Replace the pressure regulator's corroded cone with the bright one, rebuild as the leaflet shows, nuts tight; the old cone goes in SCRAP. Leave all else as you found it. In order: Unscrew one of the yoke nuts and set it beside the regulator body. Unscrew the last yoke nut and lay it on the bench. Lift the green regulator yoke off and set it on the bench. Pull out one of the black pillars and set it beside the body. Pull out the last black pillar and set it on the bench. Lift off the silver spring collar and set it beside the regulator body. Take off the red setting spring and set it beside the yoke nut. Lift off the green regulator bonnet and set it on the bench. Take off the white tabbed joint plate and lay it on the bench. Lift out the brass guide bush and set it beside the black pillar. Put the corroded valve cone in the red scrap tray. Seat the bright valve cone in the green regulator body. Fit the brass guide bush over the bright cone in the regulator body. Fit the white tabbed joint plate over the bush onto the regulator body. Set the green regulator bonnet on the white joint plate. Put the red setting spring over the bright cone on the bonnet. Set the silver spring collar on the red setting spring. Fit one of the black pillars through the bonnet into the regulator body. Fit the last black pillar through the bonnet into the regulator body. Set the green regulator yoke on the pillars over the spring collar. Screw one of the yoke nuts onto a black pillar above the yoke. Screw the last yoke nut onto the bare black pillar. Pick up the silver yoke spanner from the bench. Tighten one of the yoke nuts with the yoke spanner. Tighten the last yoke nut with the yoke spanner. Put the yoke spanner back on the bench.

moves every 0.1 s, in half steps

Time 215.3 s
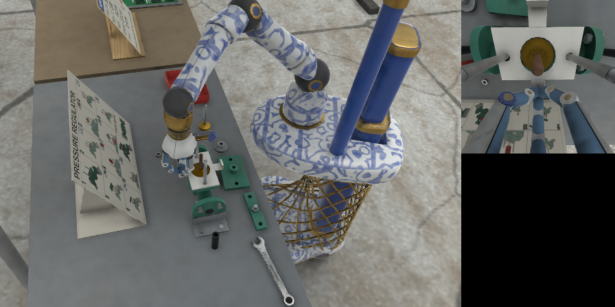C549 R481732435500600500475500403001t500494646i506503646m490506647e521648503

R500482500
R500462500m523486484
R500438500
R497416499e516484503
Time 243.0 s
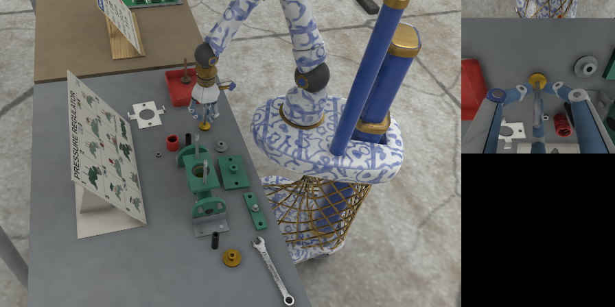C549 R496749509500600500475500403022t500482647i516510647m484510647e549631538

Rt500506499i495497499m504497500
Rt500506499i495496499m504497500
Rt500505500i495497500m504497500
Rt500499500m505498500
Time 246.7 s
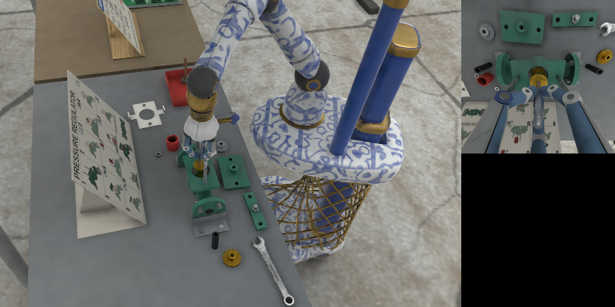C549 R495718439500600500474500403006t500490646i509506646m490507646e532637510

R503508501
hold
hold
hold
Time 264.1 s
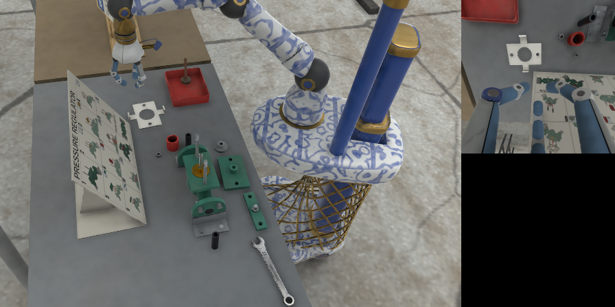C549 R438716510501600499479500402033t500476647i521512646m478512647e515657535

R465594541
R473600532
R478602524
R486596515501498502500
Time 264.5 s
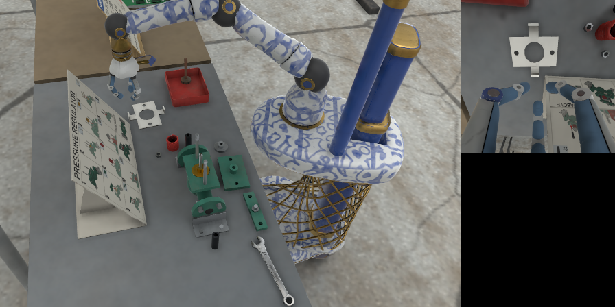C549 R432737517501600500480500402033t500476647i521512646m478512647e510667538

R492584509
R497560503
R501538502
R502516499
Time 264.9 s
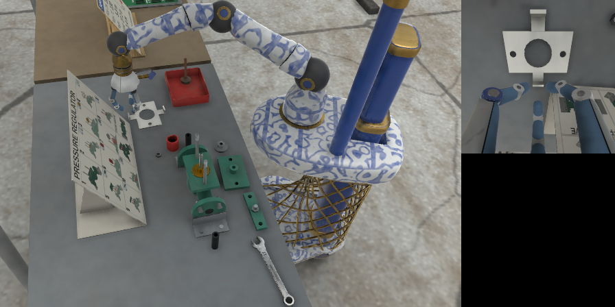C549 R431751519500600500481500402033t500476647i521512646m478512647e508673540

R500504500
hold
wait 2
R500506500m501500500
R500516500
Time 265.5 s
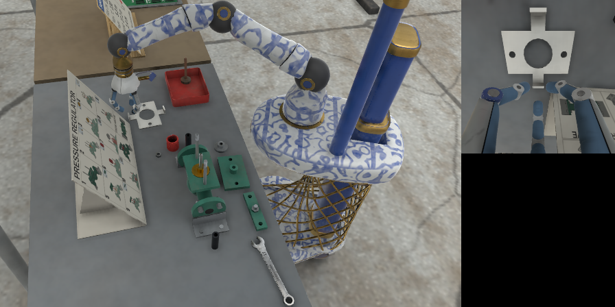C549 R431752519500600500481500402033t500476647i521512646m478512647e508673540

R498528501e494520506
R498534501
R498528501
R500518500
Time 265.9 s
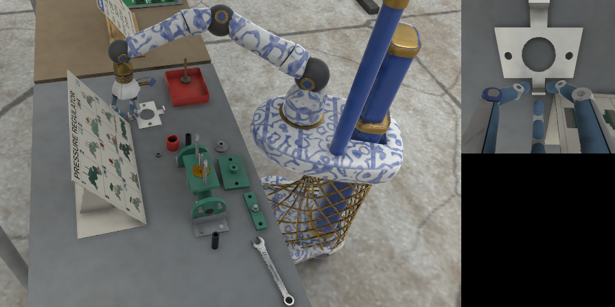C549 R430758519500600500481500402032t500476647i521512646m479512647e507677541

R500508500
hold
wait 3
Rt500505500i496498500m504497500
hold
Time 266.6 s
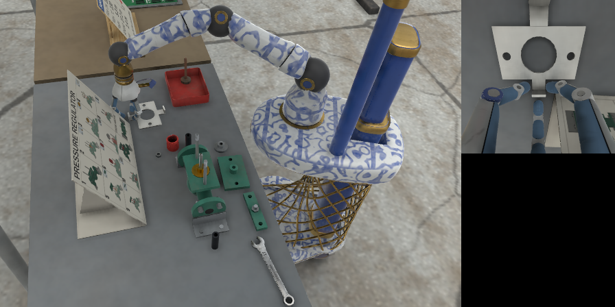C549 R430760519500600500481500402031t500477647i520511646m480512647e506677541

R500500500t500505500m505497500
Rt500505500i496498500m505497500
Rt500505500i496498500m505497500
Rt500505500m505497500
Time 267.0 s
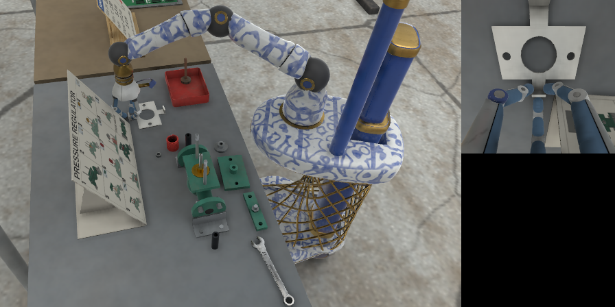C549 R430760519500600500481500402018t500484647i515509646m486508647e506677541

Rt500505500i496498500m505497500
Rt500505500i496498500m505497500
Rt500505500i496498500m505497499
Rt500500499i496498500m501499499
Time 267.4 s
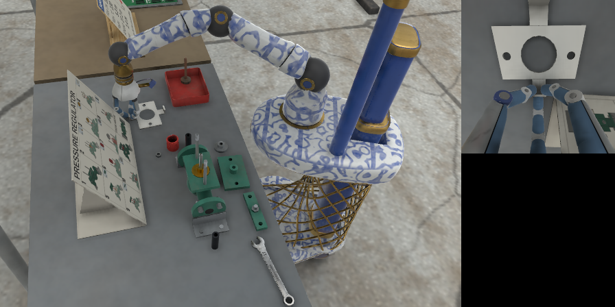C549 R430760519500600500481500402009t500489647i512507647m490506648e506677541

Rt500499499i496497500
Ri495497500
Ri495497500
Ri494497499
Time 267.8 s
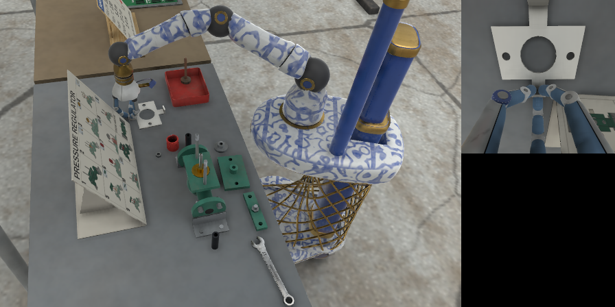C549 R430760519500600500481500402008t500487646i509504648m488506647e506677541

Rt500506497i491496494m509495495
Rt500512494i484492489m517491490
Rt500516491i479490484m524488484
Ri481491485
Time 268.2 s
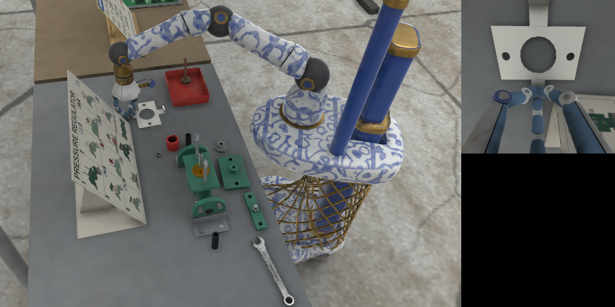C549 R430760519500600500481500402002t500491645i506501646m490505646e506677541

R500494500m522488485
R500482500i481491486
R502462499
R502442499
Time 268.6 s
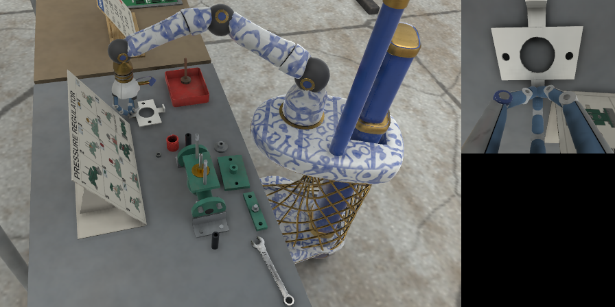C549 R430756519500600500481500402001t500491645i506501645m490505646e507675541

R501420502
R500404500
R506398492
R514398479
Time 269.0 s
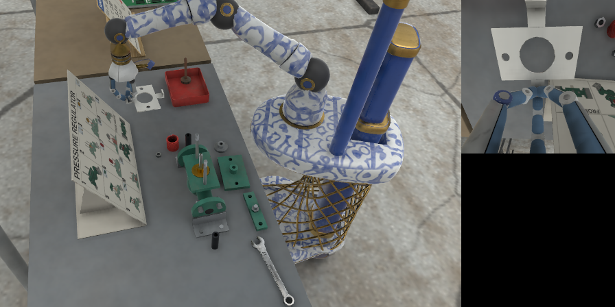C549 R431737518500600500481500402001t500491645i506501645m490505646e510668538

R525406462500502500500
R535418446e522456484
R542430436501502497500
R546440428
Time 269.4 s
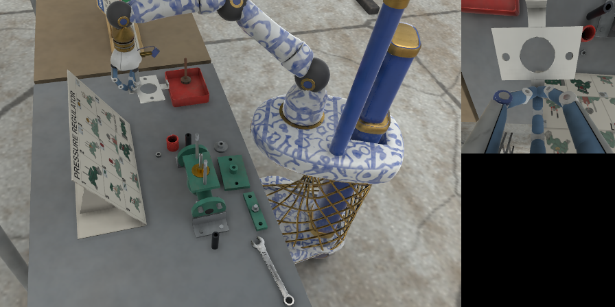C549 R437719508499600500480500402001t500491645i506501645m490505646e515658534

R549448420499502498500
R551452418
R553458417499502498500
R554464415
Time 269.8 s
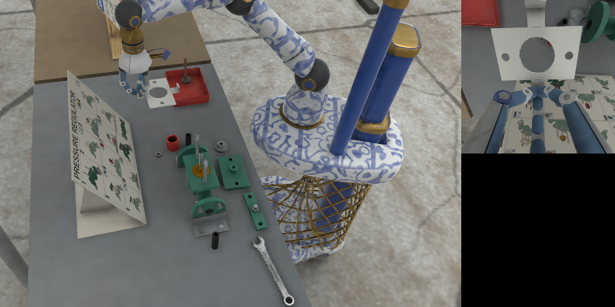C549 R448708490500600500478500402001t500491645i506501645m490505646e520649528

R554468415500502500500i481492486
R553472413e515480470
R555476412499502498500e511486469
R555478412e511488465
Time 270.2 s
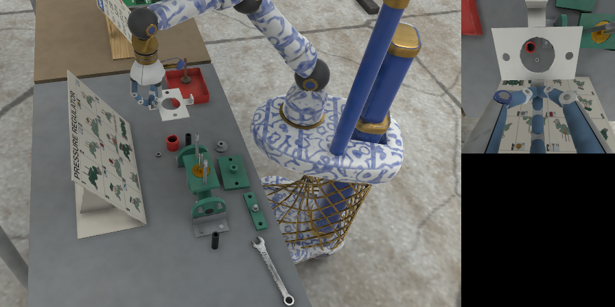C549 R459702471499600500477500403001t500491645i506501645m490505646e524644521

R555480412499502498500e510490461
R556482410
R555486410
R555490410498502501500
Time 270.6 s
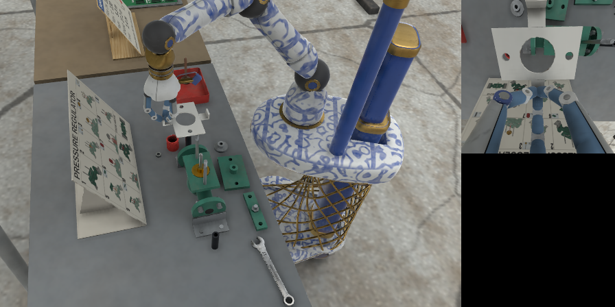C549 R471698452500600500476500403001t500491645i506501645m490505646e526642512

R551496418
R544502429499502498500
R532508449
R516514473
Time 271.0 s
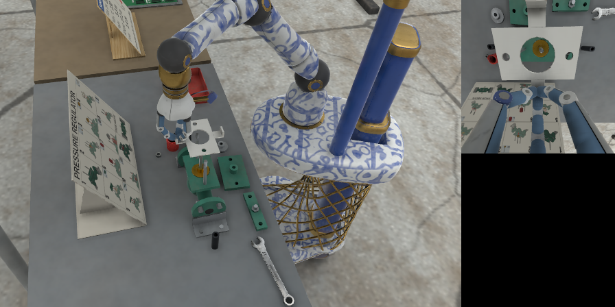C549 R480699437500600500475500403001t500491645i506501645m490505646e527643503

R506514494
hold
hold
hold
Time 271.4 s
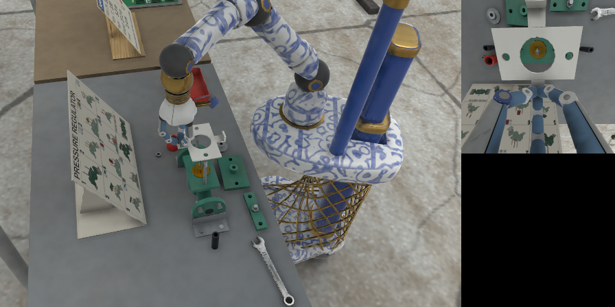C549 R481701436500600500474500403001t500491645i506501645m490505646e527643503

Ri481492487
hold
hold
R500502500
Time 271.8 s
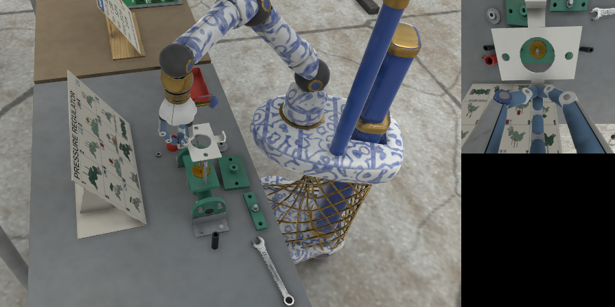C549 R481701436500600500475500403001t500491645i506501645m490505646e527643503

R500506500500502500500
R500508500
R500508500500502500500
R500510500500502500500
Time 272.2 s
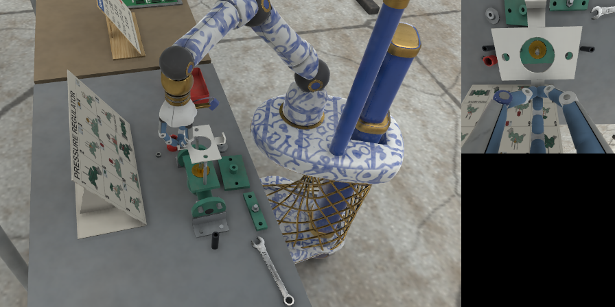C549 R481702436500600500473500404001t500491645i506501645m490505646e527643503

R500510500
R500510500
R500508500
R500508500
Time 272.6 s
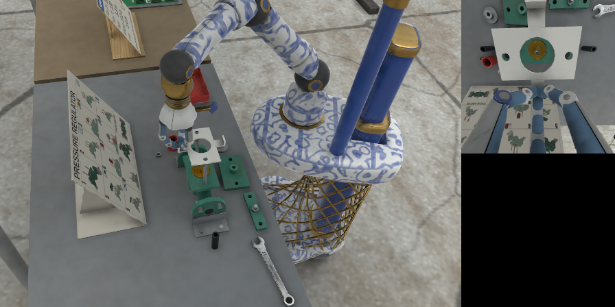C549 R481705435500600500473500404001t500491645i506501645m490505646e526643503

R500510500
R500510500
R501510502
R501506502
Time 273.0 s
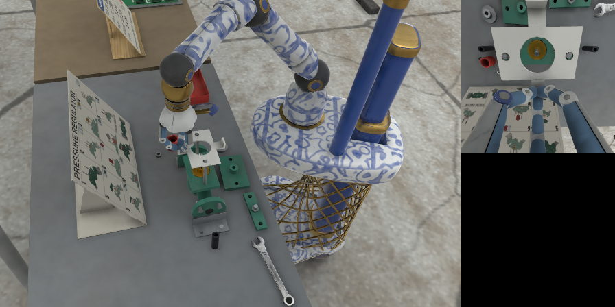C549 R481707435500600500473500404001t500491645i506501645m490505646e526643503

hold
hold
R500508500
R500520500
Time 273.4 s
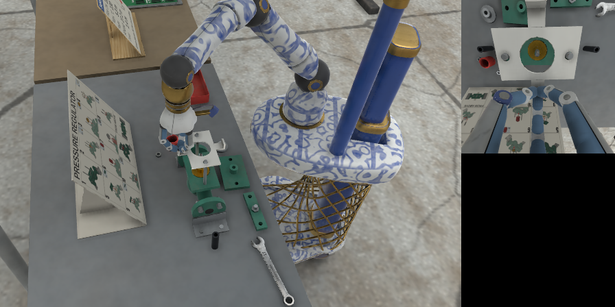C549 R481709436500600500473500404001t500491645i506501645m490505646e526643504

R500538500e488510508
R500554500
R500566500
R500570500
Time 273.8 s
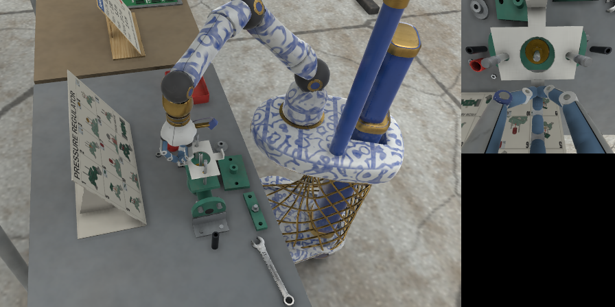C549 R481721435500600500473500404001t500491645i506501645m490505646e523646504

R502564499
R500552500
R500534500
R501520502
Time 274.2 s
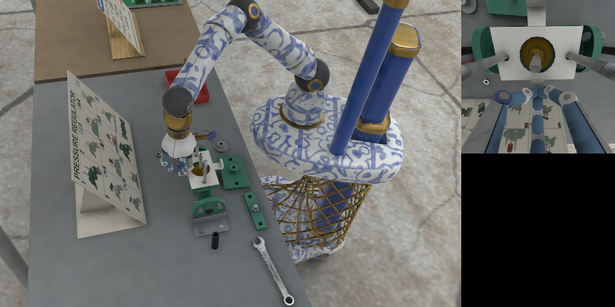C549 R480731435500600500473500404001t500491645i506501645m490505646e520649504

R503508501
hold
Ri481493487
hold
Rt500510495i485495491m517490490
R500498500t500503498i495498497m506497497
Rt500499500i501500500m499500500
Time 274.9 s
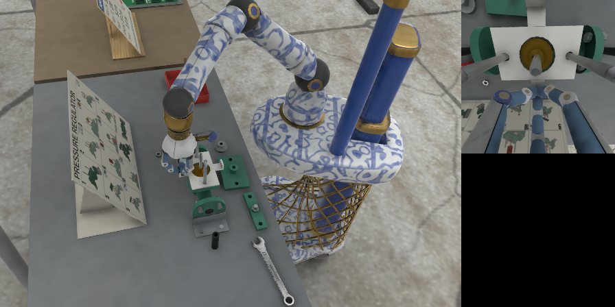C549 R481732436500600500473500404003t500491645i506501646m489505647e520649504

R500496500t500499500i501501500m499500500
R500494500t500498500i501501500m499501500
R500488500i502501499m499501499
R500480500t500494500i506504500m496503499
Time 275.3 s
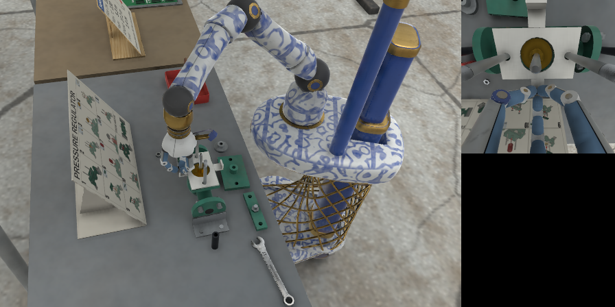C549 R481730435500600500473500404007t500488645i508502645m487507647e521648504

R500456500t500487500i514510500m491506499
R501432502t500487501i513510501m491506500e515486506
R501414502e516484503
R501408502
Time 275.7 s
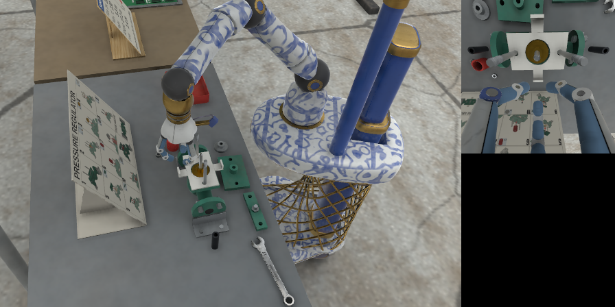C549 R481715436500600500473500404034t500475646i521512646m478512646e524645505

R508416504500502500500t500499501
R518432511
R545454527
R571476544502502499500
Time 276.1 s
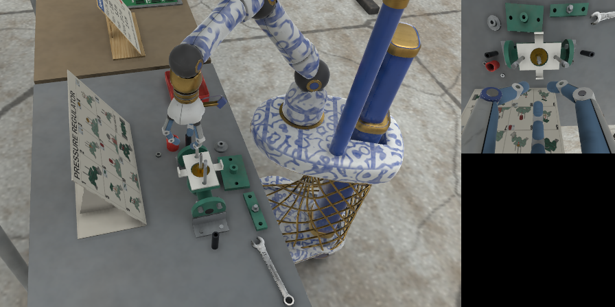C549 R487702439500600499472499404035t500474647i522513646m478513646e530639507

R587498553502504499500
R589516553e583450546
R587536551501504497500e584458537
R582550551e587464522
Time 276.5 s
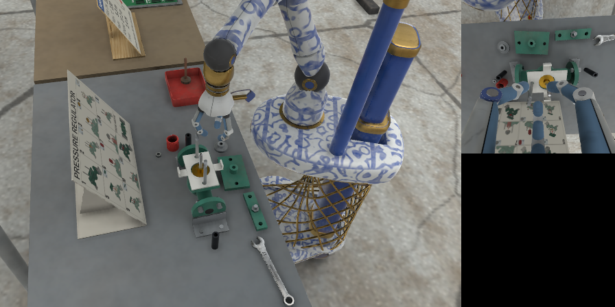C549 R506706450499600500469499405035t500474647i522513646m478513646e548628517

R574564545501504497500e579472510
R564576540e561480501
R551586532499504498500e527492499
R537592523
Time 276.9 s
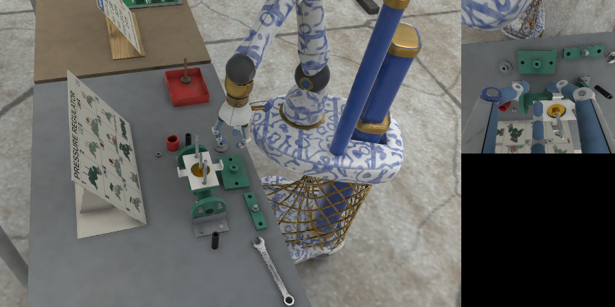C549 R518723457500600499467499406035t500474647i522513646m478513646e561624517

R521596514500502500500
R511598507500502500500
R507590502
R504576501
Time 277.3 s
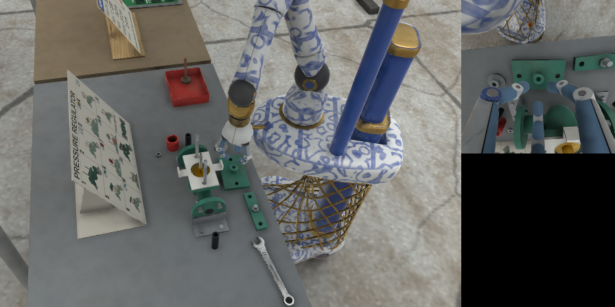C549 R521743459500600500466500406035t500474647i522513646m478513646e549628516

R502554499
R500532500
R500514500
hold
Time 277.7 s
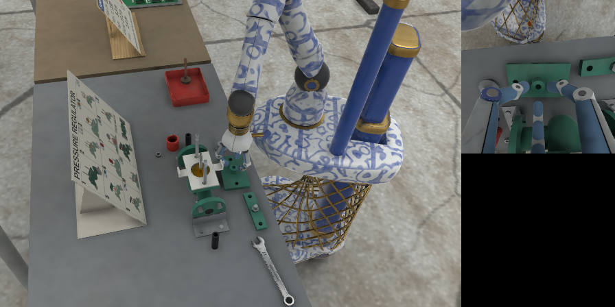C549 R521750459500600500466500406035t500474647i522513646m478513646e543631514

R500500500
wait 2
R500506500
R500516500499498498500
R500528500
